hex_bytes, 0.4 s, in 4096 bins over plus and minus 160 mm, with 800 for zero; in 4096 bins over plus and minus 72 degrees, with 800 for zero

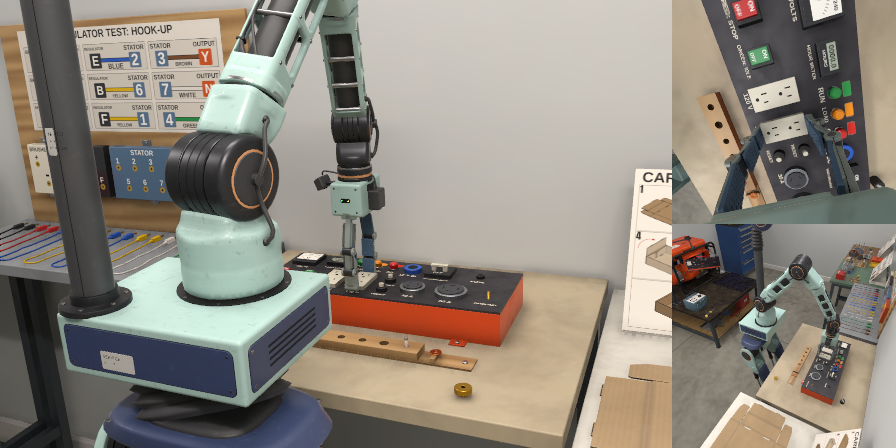R 17 474 1275, 0 100 0, 43 0 90, 71. Base. Camera 560, -2 28 96, 100 6 0

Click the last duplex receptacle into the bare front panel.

80180387C7FC800801933800800800
